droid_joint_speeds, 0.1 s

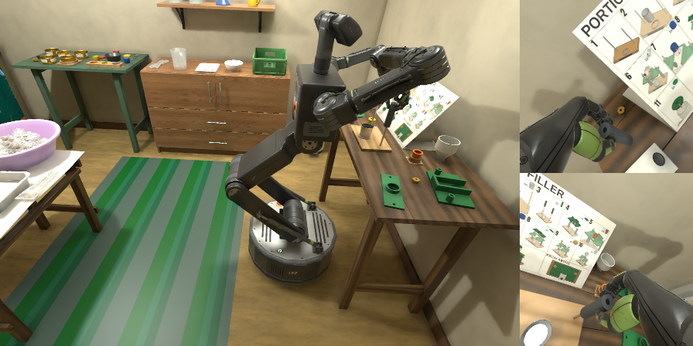R joints 128 13 -93 120 92 -94 120, 355 11 1013, 2 3 -100, 96 -26 1, 19, tips 15 29 124, 24 64 125, 6 61 126, -10 43 56, -22 42 51. L joints 65 70 -42 68 88 -75 -24, 525 532 918, 0 0 -100, -96 28 0, 20, tips 15 -29 124, 24 -63 125, 6 -63 125, -9 -41 58, -21 -40 53. Torso joints 308. Base. Camera -180 -1146 1476, -2 80 -60, 100 5 3

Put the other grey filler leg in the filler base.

[-0.25, -0.13, -0.35, 0.23, -0.39, 0.20, 0.40, 0.96, 0.000, 0.000, 0.000, 0.000, 0.000, 0.000, 0.000, 0.000, 0.000, 0.000, 0.000, 0.000, 0.000, 0.000, 0.000, 0.09, 0.24, 0.13, 0.51, 0.35, -0.41, -0.10, 0.95, 0.000, 0.000, 0.000, 0.000, 0.000, 0.000, 0.000, 0.000, 0.000, -0.010, -0.007, -0.004, -0.005, -0.016, -0.014, 0.002, 0.000, 0.000, 0.00]
